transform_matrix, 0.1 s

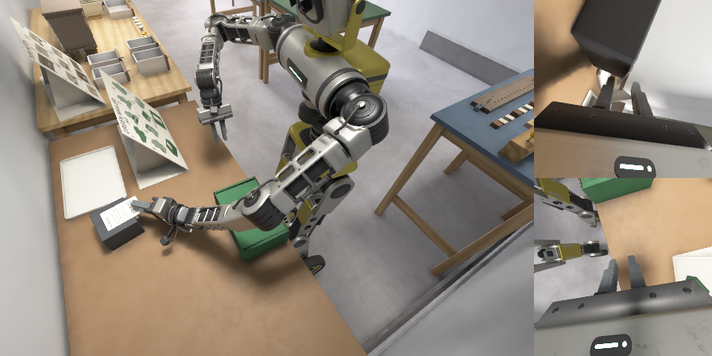R 309 -145 152, -4 30 -95, 99 12 0, 20. L 628 -2 77, 79 -60 -11, 19 7 98, 30. Base. Camera 423 558 806, -25 -57 -79, -93 36 3
right matrix: -0.110 0.993 -0.035 0.309 0.947 0.115 0.301 -0.145 0.303 0.000 -0.953 0.152; gripper: 0.020
left matrix: 0.582 0.194 0.790 0.628 0.795 0.067 -0.603 -0.002 -0.170 0.979 -0.115 0.077; gripper: 0.030
base: 0.000 0.000 0.000

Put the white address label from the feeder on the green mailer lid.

left matrix: 0.579 0.197 0.791 0.630 0.797 0.067 -0.601 -0.005 -0.171 0.978 -0.118 0.077
